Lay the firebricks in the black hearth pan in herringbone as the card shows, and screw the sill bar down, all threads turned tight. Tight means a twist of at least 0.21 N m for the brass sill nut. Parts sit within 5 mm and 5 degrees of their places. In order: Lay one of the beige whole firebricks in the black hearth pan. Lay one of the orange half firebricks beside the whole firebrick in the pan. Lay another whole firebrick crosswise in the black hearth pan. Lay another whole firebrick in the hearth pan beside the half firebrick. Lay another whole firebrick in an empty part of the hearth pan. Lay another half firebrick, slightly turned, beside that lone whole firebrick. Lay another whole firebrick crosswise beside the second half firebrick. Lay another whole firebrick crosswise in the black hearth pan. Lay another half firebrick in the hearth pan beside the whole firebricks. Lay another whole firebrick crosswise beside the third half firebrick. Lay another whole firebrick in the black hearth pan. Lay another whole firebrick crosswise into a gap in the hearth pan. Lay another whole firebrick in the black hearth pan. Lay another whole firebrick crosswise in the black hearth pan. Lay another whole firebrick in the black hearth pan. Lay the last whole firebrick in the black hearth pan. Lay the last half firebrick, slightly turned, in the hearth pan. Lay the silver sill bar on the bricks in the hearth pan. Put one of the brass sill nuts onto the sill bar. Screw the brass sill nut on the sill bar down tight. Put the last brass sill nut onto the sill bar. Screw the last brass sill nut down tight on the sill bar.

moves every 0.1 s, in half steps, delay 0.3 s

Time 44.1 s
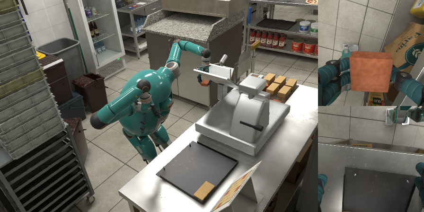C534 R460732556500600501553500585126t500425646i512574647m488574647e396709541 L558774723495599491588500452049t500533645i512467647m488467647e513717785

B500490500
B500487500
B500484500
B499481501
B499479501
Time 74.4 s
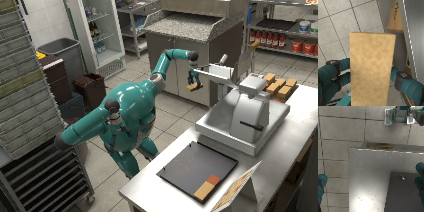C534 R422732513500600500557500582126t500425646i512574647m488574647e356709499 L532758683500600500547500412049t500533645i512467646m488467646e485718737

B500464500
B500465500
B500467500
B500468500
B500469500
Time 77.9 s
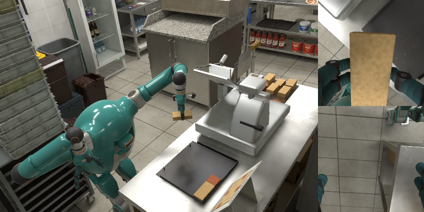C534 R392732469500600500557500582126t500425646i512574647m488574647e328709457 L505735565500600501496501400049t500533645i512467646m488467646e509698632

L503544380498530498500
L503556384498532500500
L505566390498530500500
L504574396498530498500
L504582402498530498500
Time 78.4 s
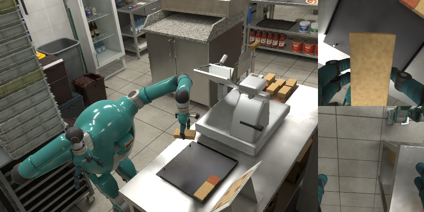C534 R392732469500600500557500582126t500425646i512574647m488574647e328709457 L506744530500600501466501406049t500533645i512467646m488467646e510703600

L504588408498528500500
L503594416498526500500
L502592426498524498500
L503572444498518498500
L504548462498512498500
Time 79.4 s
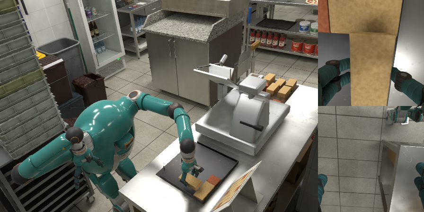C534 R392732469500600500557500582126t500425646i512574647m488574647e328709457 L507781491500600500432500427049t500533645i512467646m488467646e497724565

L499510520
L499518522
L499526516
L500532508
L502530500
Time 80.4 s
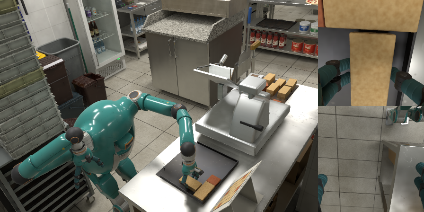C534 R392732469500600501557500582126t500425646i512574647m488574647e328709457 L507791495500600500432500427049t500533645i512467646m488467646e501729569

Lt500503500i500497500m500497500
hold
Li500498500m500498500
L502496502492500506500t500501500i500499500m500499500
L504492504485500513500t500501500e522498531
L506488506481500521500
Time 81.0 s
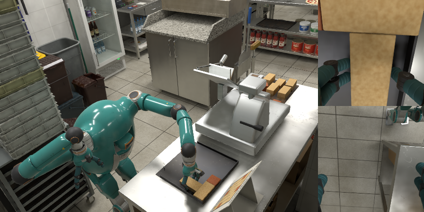C534 R392732469500600501557500582126t500425646i512574647m488574647e328709457 L507791495500600500432500427056t500537645i512463646m488464646e501729569

L504488504479502521500
L498492498481500517500
L491492489487500511500
L485496483494500506500
L481498481
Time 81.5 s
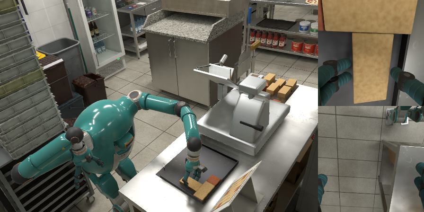C534 R392732469500600501557500582126t500425646i512574647m488574647e328709457 L508789495484597483433477429058t500537645i512463646m488463646e507730579

L481500481i500501500
L485500485m500501500
L492500492
L498500498
hold
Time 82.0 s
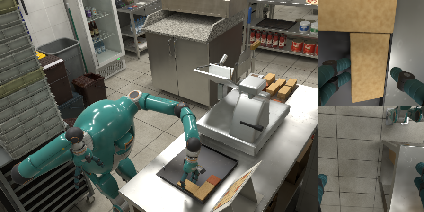C534 R392732469500600500557500582126t500425646i512574647m488574647e328709457 L503788490482596480434473430058t500537645i512462646m488462646e506731576

hold
L504482506i500502500
L507464516502496500500
L513454547502486498500i500501500
L517454577504476496500t500503500i500497500m500498500
L520456601506470496500
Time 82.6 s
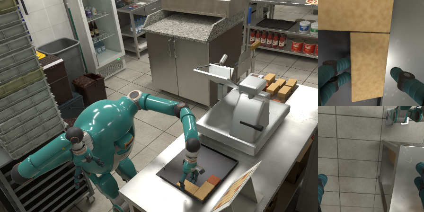C534 R392732469500600501557500582126t500425646i512574647m488574647e328709457 L504785491482596480434473429058t500537645i512463646m488463646e506729577

L515462613508468496500
L513470617508466496500
L511474619508466498500m500499500
L507480621508468498500e505470611
L503484620508470498500e497474610
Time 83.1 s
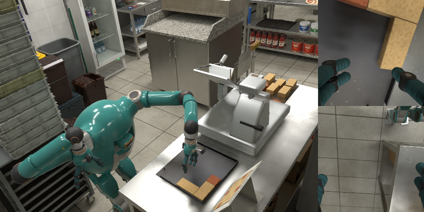C534 R392732469500600501557500582126t500425646i512574647m488574647e328709457 L508774515491598481453479414062t500540645i512461646m488461646e515720604

L501488620508472500500e487478609
L501490622508472500500
L499494622508472500500
L495498622508472500500
L493500622508474500500
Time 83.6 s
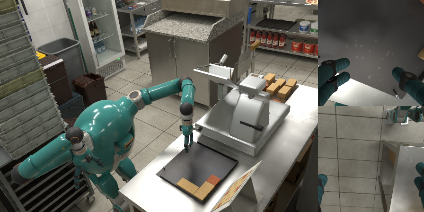C534 R392732469500600501557500582126t500425646i512574647m488574647e328709457 L509769549497599485480485403062t500540645i512461646m488461646e513713635

L491504622508476500500
L491506620506476500500
L489506620506476500500
L487508619506476502500
L487512619508478502500
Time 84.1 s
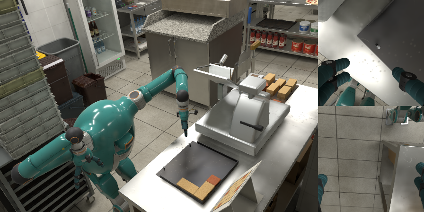C534 R392732469500600501557500582126t500425646i512574647m488574647e328709457 L507769583501600491506491401063t500540645i512461646m488461646e499711665

L487514621508478502500e393494576
L485514619506478502500e388498565
L483514613504480502500e387498553
L484514605506482502500e398498538
L487512581506484500500
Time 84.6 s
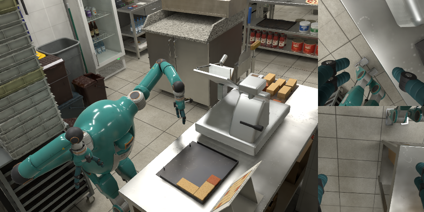C534 R392732469500600501557500582126t500425646i512574647m488574647e328709457 L504772616501600496528496404063t500540645i512461646m488461646e470709688

L493508556504490500500
L496504528
hold
hold
hold
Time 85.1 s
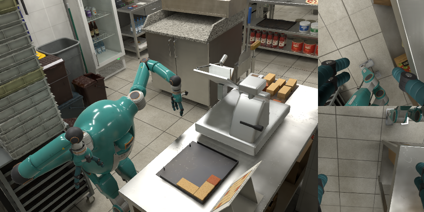C534 R392732469500600501557500582126t500425646i512574647m488574647e328709457 L500775638500600500541500409063t500540645i512461646m488461646e451708694

hold
hold
B500501500
B500503500
B501505500
B501507500
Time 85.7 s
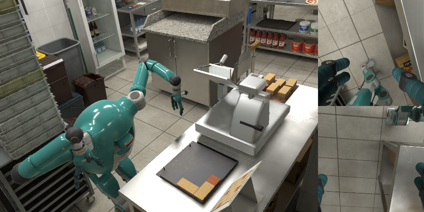C534 R392732469500600501557500582126t500425646i512574647m488574647e328709457 L500775639500600500540500409063t500540645i512461646m488461646e451708694

B501509501
B501511501
B502513501
B502515500
B502516500
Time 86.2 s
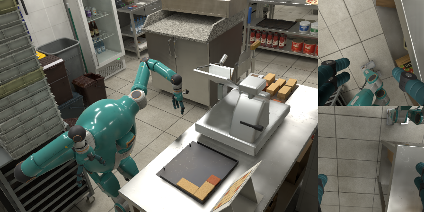C534 R395732472500600501556500583126t500425646i512574647m488574647e331709460 L503775642500600500541500409063t500540645i512461646m488461646e453708698

B502518501
B503520501
B503522501
B503524501
B503526502
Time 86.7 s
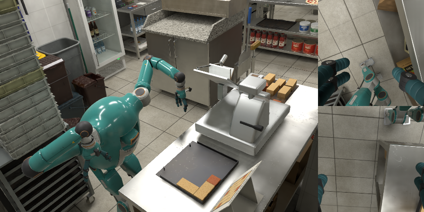C534 R401732480500600501556500583126t500425646i512574647m488574647e338709467 L509775649500600500541500409063t500540645i512461646m488461646e460708705

B504527502
B504528501
B504529501
B504531501
B504533502
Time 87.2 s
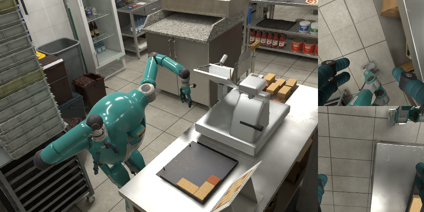C534 R412732490500600501556500583126t500425646i512574647m488574647e348709478 L519775661500600500541500409063t500540645i512461646m488461646e469708716

B504534502
B504534502
B505535501
L500500500 B505536501
B505537502
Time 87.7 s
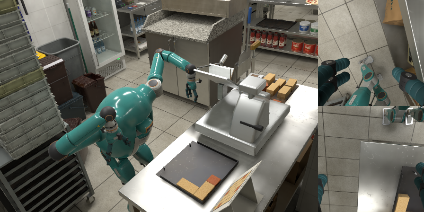C534 R425732504500600500555500583126t500425646i512574647m488574647e361709491 L530775676500600500542500409063t500540645i512461646m488461646e480708730

B505538502
B505539502
B505539502
B505539502
B505540502
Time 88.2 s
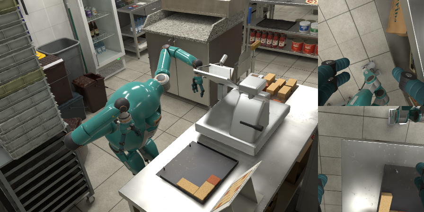C534 R439732520500600501555500584126t500425646i512574647m488574647e375709507 L544775692500600500542500409063t500540645i512461646m488461646e493708747

B505540502
B505540502
B505540502
B505540502
B505539501
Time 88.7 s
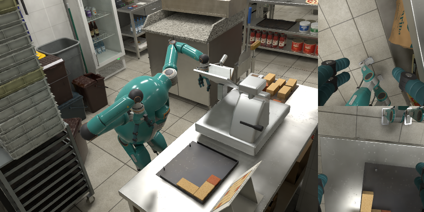C534 R454732537500600500554500584126t500425646i512574647m488574647e391709523 L558775710500600500543500410063t500540645i512461646m488461646e506708764

B505539501
L500500500500498500500 B505539502
L500500500 B505539502
B505538502
B505537502
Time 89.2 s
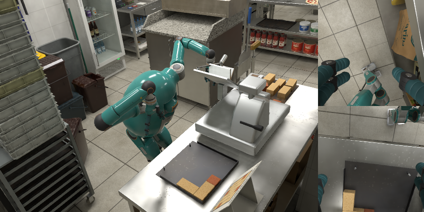C534 R469732554500600501554500584126t500425646i512574647m488574647e405709540 L571775728500600500544500410063t500540645i512461646m488461646e520708781

B504536502
B504535502
B504534501
B505533501
B505532502
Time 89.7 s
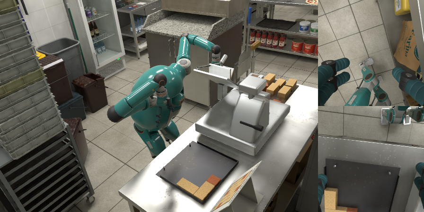C534 R483732570500600500553500585126t500425646i512574647m488574647e419709556 L584775744500600500545500411063t500540645i512461646m488461646e532708798

B504531502
B503529501
B503528501
B503527501
B504525501
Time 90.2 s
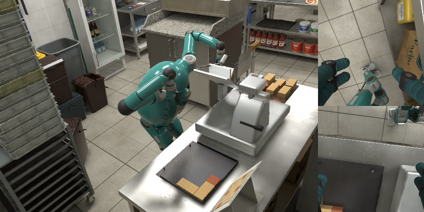C534 R495732584500600500553500585126t500425646i512574647m488574647e431709569 L595775759500600500546500411063t500540645i512461646m488461646e542708812

B503523501
B503521501
B503520501
B502518501
B502516501
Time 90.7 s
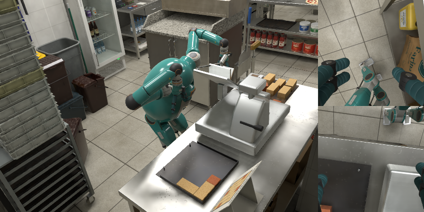C534 R504732595500600500552500585126t500425646i512574647m488574647e440709579 L603775770500600500546500411063t500540645i512461646m488461646e551708823

B502514501
B502513501
B501511500
B501508500
B501506500
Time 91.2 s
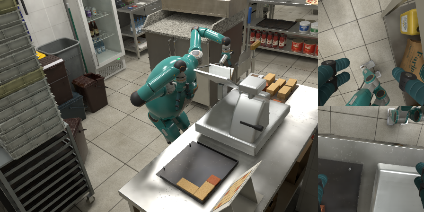C534 R510732602500600500552500586126t500425646i512574647m488574647e446709586 L608775777500600500546500411063t500540645i512461646m488461646e556708830

B500504500
B500503500
hold
hold
hold
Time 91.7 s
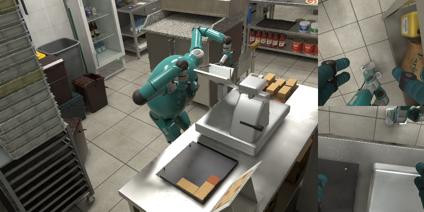C534 R511732604500600500552500585126t500425646i512574647m488574647e448709589 L610775780500600500546500411063t500540645i512461646m488461646e557708832

hold
hold
hold
L519498491500498500500
L541496480500496500500
L568494468500494500500
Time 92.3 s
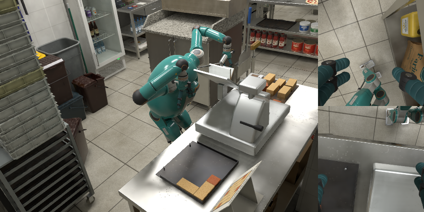C534 R512732604500600500552500586126t500425646i512574647m488574647e448709589 L610775780500600500546500411063t500540645i512461646m488461646e558708832

L589492457500490500500
L601492448500488500500
L604492444500486500500
L604490442500486500500
L604490442500486498500
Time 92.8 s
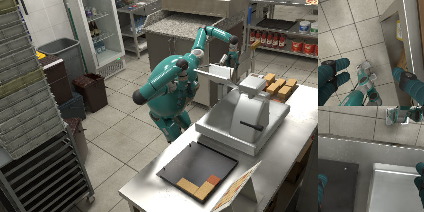C534 R512732604500600500552500585126t500425646i512574647m488574647e448709589 L627773772500600500552500414063t500540645i512461646m488461646e580708826

L606492442500486498500
L606492442500486498500e585520423
L604492440500486498500e577514414
L604490442500486498500
L600492444500486498500
